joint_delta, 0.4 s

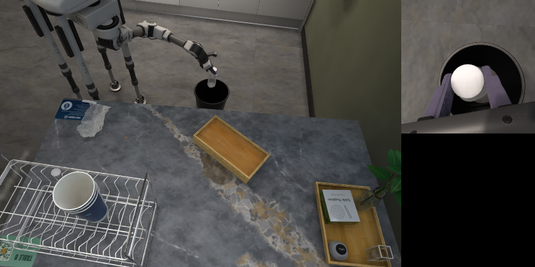R joints -106 66 94 107 141 72 -53, 629 445 465, 37 43 -82, 74 -67 -1, 40. Torso joints 307. Base. Camera 1309 -679 1704, -30 45 -84, 80 60 4

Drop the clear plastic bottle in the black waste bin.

R549437540356555394520498
